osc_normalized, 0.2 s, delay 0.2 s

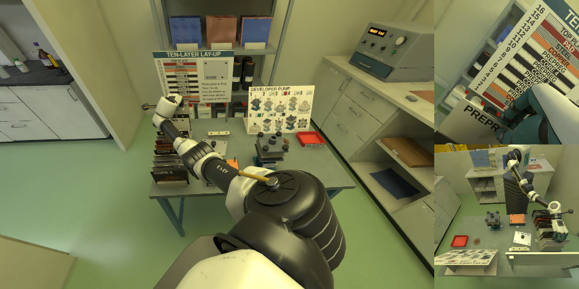R 697 -510 223, 31 -36 -88, 58 -66 47, 0, tips 15 40 124, 21 52 125, 4 53 125, -13 54 122, -28 51 109. Base. Head -52 46. Camera 44 -68 706, 43 -55 -72, -78 -62 0

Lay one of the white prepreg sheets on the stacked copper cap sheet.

[0.004, -0.005, 0.069, 0.062, 0.063, 0.009, 1.00, 0.002, -0.004, 0.006, 0.000, 0.000, 0.000, 0.000, 0.000, 0.000, 0.000, -0.005, -0.006, 0.000, 0.000, 0.000, 0.000, 0.000, 0.000, 0.000, 0.000]
